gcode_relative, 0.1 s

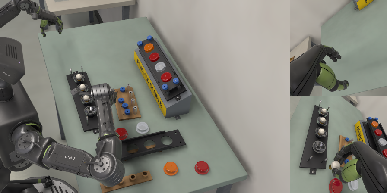R 361 -120 122, -1 0 -100, 57 82 -1, 17, tips 15 31 124, 24 64 125, 6 62 125, -10 43 56, -22 42 51. L 370 474 134, 1 1 -100, -100 4 -1, 62, tips 15 -8 124, 24 -85 125, 7 -85 125, -10 -40 66, -21 -39 60. Base. Camera -95 -1113 1261, 40 60 -70, 86 -51 5

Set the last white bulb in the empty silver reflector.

T1 G91 G1 X-3.9 Y21.4 Z-3.9 A-0.4 B0.1 C3.0 S1.9
T2 G91 G1 X0.0 Y0.0 Z0.0 A0.0 B0.0 C0.0 S62.3
